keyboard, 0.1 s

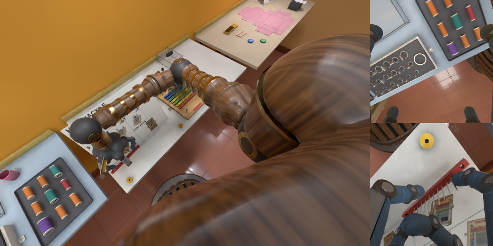R -296 665 183, 0 100 0, -78 0 62, 0, tips 0 -30 178, 59 0 181, 0 -26 114, -59 0 181. L -723 432 -98, 0 100 0, 44 0 90, 195, tips 0 110 179, 110 0 179, 0 -110 179, -110 0 179. Base. Camera 767, 0 88 48, 100 0 0

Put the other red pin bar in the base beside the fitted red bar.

R> d3 r5 w4
